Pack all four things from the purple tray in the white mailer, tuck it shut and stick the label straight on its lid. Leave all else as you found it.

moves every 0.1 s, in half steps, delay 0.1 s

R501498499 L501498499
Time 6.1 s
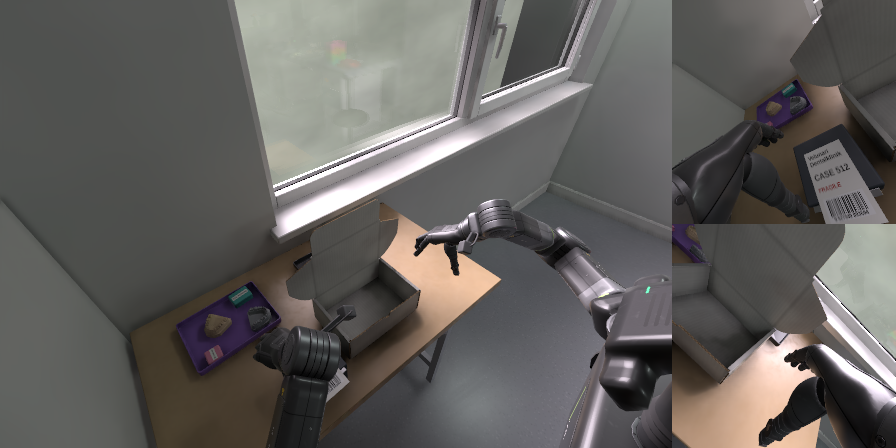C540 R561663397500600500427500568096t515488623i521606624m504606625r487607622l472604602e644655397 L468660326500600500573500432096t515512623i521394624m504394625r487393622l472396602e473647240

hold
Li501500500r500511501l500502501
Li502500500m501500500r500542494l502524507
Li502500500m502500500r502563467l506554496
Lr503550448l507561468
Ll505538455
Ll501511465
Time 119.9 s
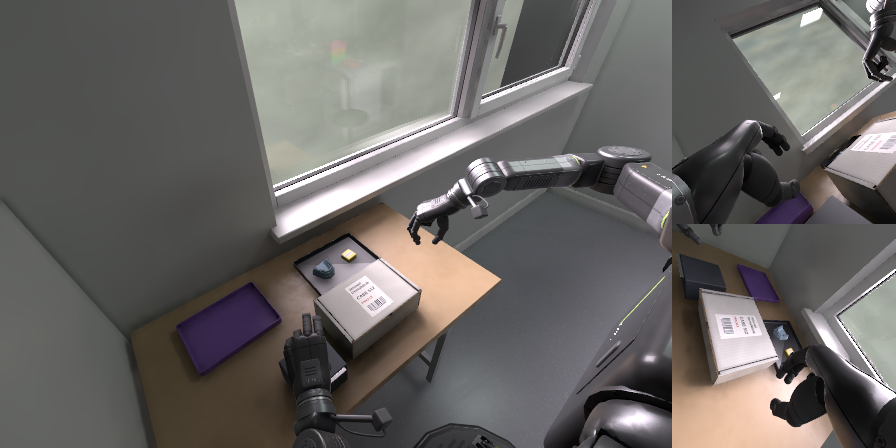C540 R554648405500600500402500521029t515525624i524569625m506569625r490540566l479539559e657600405 L481649335486561578511579440045t515483624i524423625m507423625r490460566l479461559e506634207

hold
hold
hold
hold
hold
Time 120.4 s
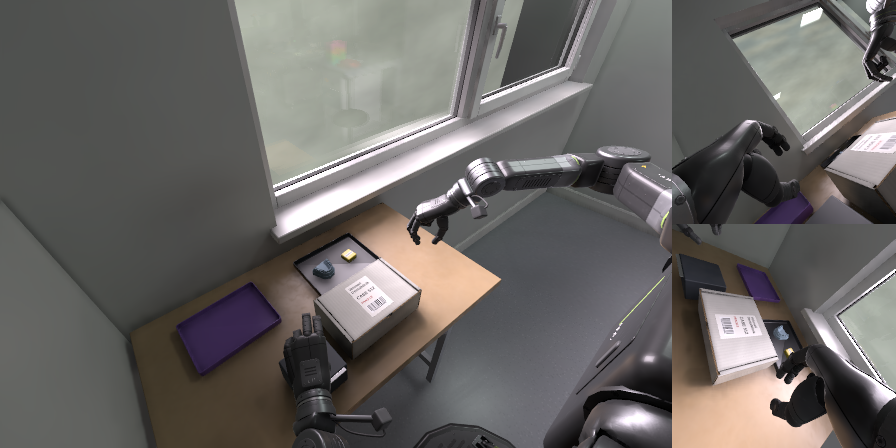C540 R554649405500600500402500521029t515525624i524569625m506569625r490540566l479539559e656600405 L481649335486561578511579440045t515483624i524423625m507423625r490460566l479461559e506634207

hold
hold
hold
hold
hold
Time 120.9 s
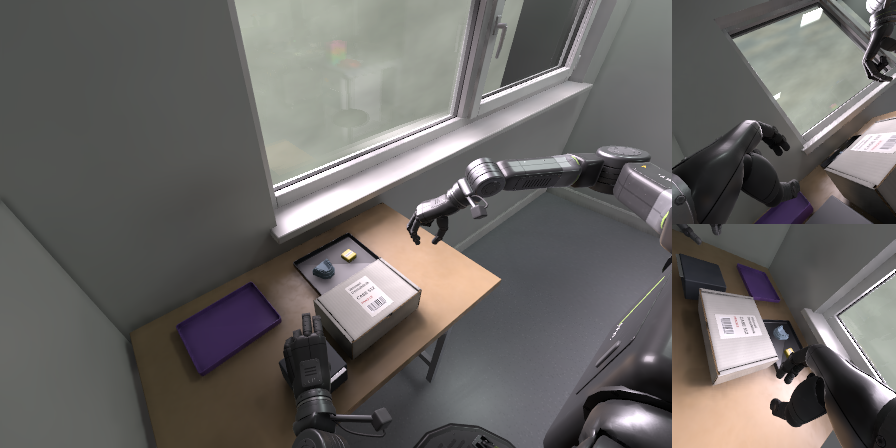C540 R554649405500600500402500521029t515525624i524569625m506569625r490540566l479539559e656600405 L481649335486561578511579440045t515483624i524423625m507423625r490460566l479461559e506634207

done
